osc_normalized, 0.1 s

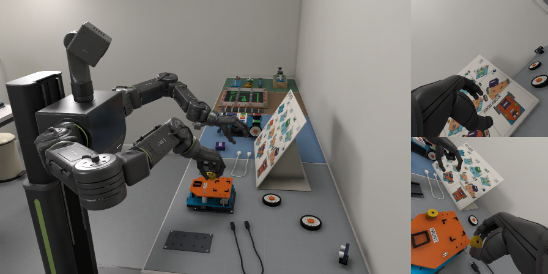R 475 -68 139, 13 7 -99, 88 45 14, 19, tips 13 24 104, 20 55 105, 5 54 105, -8 36 47, -18 35 43. L 543 221 146, 57 -10 -81, -80 13 -58, 43, tips 13 -11 104, 20 -67 105, 5 -68 105, -8 -34 55, -18 -33 50. Base. Camera 606 -979 645, -15 91 -38, 99 16 -1

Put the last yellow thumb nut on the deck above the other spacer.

[-0.032, 0.018, -0.007, -0.020, 0.031, 0.013, 0.91, 0.000, 0.000, 0.000, 0.000, 0.000, 0.000, 0.000, 0.000, 0.000, 0.000, 0.000, 0.000, 0.000, 0.000, 0.000, 0.000, 0.000, 0.000, 0.000, 0.000, 0.000, -0.09, 0.000, 0.000, 0.000, 0.000, 0.000, 0.000, 0.000, 0.000, 0.000, 0.000, 0.000, 0.000, 0.000, 0.000, 0.000, 0.000, 0.000, 0.000]
